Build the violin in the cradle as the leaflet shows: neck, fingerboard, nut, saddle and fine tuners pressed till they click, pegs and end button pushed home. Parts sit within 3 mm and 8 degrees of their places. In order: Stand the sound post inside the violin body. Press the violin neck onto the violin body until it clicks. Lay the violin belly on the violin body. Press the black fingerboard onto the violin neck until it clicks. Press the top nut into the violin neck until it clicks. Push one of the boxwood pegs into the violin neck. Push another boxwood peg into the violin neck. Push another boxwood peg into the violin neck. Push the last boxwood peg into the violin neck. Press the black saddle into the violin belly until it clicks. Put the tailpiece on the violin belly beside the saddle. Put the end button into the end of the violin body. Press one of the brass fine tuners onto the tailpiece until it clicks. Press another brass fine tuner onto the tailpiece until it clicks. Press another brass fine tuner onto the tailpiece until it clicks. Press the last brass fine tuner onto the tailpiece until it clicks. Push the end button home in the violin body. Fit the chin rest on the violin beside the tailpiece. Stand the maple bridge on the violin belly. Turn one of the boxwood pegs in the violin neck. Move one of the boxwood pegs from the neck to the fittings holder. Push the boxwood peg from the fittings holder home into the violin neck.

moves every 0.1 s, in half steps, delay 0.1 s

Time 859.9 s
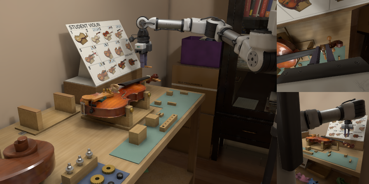C519 R505580591502600500546499589020e594526572

R474580521497502504500
R489566510497502504500
R495544504
R499520503
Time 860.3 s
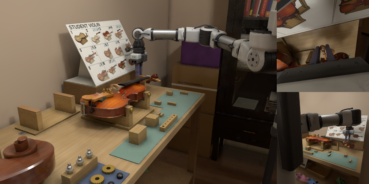C519 R500594595499600498548502588020e587536571

hold
hold
R507500497504500498500
R513500494507500497500
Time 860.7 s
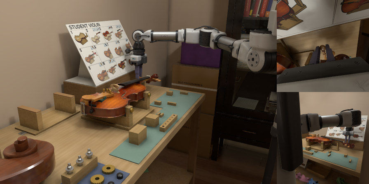C519 R500596595499600499548502588020e587537572

R512500492
R508500494
R505500497
hold
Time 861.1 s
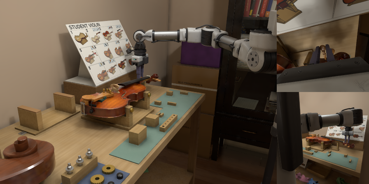C519 R502596594500600502548498588020e590536572

hold
R500498500503500496500
R497498504
R499498503503500496500
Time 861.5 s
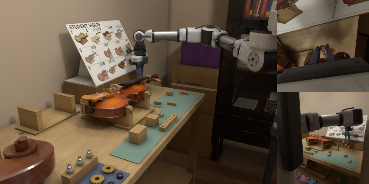C519 R502596594501600503548497588020e590535572

R504500498
R505500496
R504500498
R502500499
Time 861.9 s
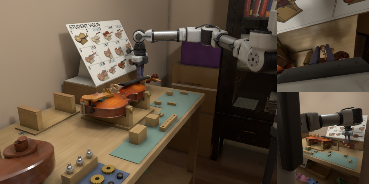C519 R502596594502600504548495588020e589535572

hold
hold
R513500494
R523500487
R524500486
